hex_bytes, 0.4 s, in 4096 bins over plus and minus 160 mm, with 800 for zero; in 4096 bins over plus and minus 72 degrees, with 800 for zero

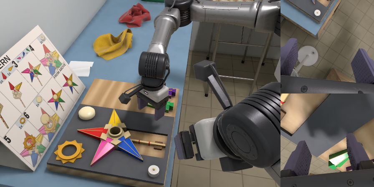R 35 619 674, -1 100 0, -71 0 71, 62. L 118 364 315, -12 82 56, 98 0 22, 94. Base. Camera 713, 0 63 77, 100 0 0

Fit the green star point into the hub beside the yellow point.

5858CE7F78067F9B9355D800800800800800800000800800800
